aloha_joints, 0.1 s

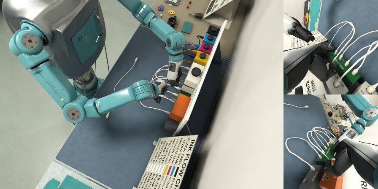R joints 51 20 -37 89 60 -75 -59, 559 -82 180, 42 -1 -91, 1 100 -1, 11, tips 18 29 106, 17 65 107, 6 43 74. L joints 55 9 -41 75 44 -73 -65, 600 52 146, 51 18 -84, 1 98 22, 0, tips 18 -36 105, 19 -55 107, 6 -43 73. Torso joints 392. Base. Camera 605 -532 1088, -14 41 -90, 90 42 6
[0.954, 0.164, -0.723, 1.310, 0.773, -1.274, -1.136, 0.00, 0.018, -0.036, 0.105, 0.019, -0.055, 0.107, 0.006, -0.043, 0.073, 0.894, 0.358, -0.648, 1.549, 1.045, -1.304, -1.024, 0.11, 0.018, 0.029, 0.106, 0.017, 0.065, 0.107, 0.006, 0.043, 0.074, 0.392, 0.000, 0.000, 0.000]

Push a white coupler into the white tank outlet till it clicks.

[0.954, 0.165, -0.722, 1.311, 0.773, -1.275, -1.135, 0.00, 0.021, -0.055, 0.094, 0.023, -0.038, 0.095, 0.006, -0.043, 0.070, 0.894, 0.358, -0.648, 1.550, 1.045, -1.304, -1.023, 0.11, 0.017, 0.028, 0.107, 0.017, 0.065, 0.107, 0.006, 0.043, 0.074, 0.392, 0.000, 0.000, 0.000]
